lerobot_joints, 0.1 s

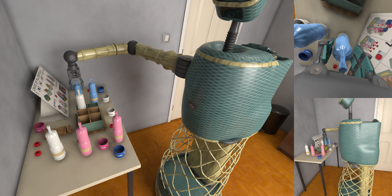R joints 94 80 84 88 91 88 -77, 679 -698 165, 1 0 -100, 100 -9 1, 58. Torso joints 619. Base. Camera 743 433 737, -44 -72 -54, -87 49 5
{"j1.pos": 94.3, "j2.pos": 80.0, "j3.pos": 84.0, "j4.pos": 88.2, "j5.pos": 90.8, "j6.pos": 87.8, "j7.pos": -76.6, "grip.pos": 52, "t1.pos": 618.7, "forward.pos": 0.0, "left.pos": 0.0, "turn_left.pos": 0.0}

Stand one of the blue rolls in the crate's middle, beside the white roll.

{"j1.pos": 94.4, "j2.pos": 80.0, "j3.pos": 84.1, "j4.pos": 88.4, "j5.pos": 90.8, "j6.pos": 88.0, "j7.pos": -76.4, "grip.pos": 39, "t1.pos": 618.7, "forward.pos": 0.0, "left.pos": 0.0, "turn_left.pos": 0.0}
